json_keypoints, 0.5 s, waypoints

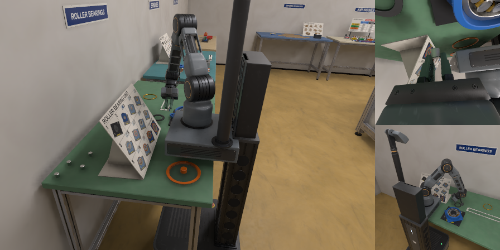R 238 -204 114, -1 64 -77, -100 -2 0, 17. Base. Camera 12 1005 677, 8 -87 -49, -99 -12 5
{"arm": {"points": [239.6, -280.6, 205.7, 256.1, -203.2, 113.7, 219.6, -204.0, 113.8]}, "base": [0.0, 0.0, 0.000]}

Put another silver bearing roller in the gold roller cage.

{"arm": {"points": [182.6, -300.2, 203.5, 150.7, -228.3, 111.8, 127.9, -243.9, 111.7]}, "base": [-0.2, 0.0, 0.000]}
